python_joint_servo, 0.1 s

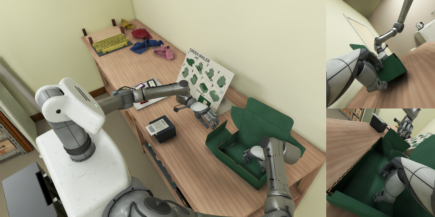R joints 47 36 -47 77 88 -66 -57, 666 -150 18, 1 1 -100, 2 100 1, 62, tips 12 12 133, 25 90 135, 7 89 135, -11 90 131. L joints 44 42 -43 69 138 -61 -89, 653 125 91, 4 -65 -76, -3 76 -65, 45, tips 14 -21 134, 25 -82 135, 6 -82 135, -12 -82 131. Torso joints 797. Base. Camera 47 -455 1016, 37 64 -68, 79 -60 -13
right.servo_j([0.817, 0.629, -0.827, 1.344, 1.535, -1.153, -0.986])
right.gripper.move(0.062)
right.move_thumb(0.012, 0.012, 0.133)
right.move_index(0.025, 0.090, 0.135)
right.move_middle(0.007, 0.089, 0.135)
right.move_ring(-0.011, 0.090, 0.131)
left.servo_j([0.765, 0.732, -0.753, 1.212, 2.410, -1.066, -1.553])
left.gripper.move(0.045)
left.move_thumb(0.014, -0.021, 0.134)
left.move_index(0.025, -0.082, 0.135)
left.move_middle(0.006, -0.082, 0.135)
left.move_ring(-0.012, -0.082, 0.131)
torso.move(0.797)
base.move(0.000, 0.000, 0.000)

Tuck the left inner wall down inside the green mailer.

right.servo_j([0.812, 0.614, -0.843, 1.316, 1.521, -1.148, -0.998])
right.gripper.move(0.060)
right.move_thumb(0.012, 0.014, 0.134)
right.move_index(0.025, 0.091, 0.136)
right.move_middle(0.007, 0.089, 0.136)
left.servo_j([0.736, 0.617, -0.669, 0.992, 2.463, -1.213, -1.706])
left.gripper.move(0.046)
left.move_thumb(0.014, -0.020, 0.134)
left.move_ring(-0.012, -0.083, 0.131)
torso.move(0.795)
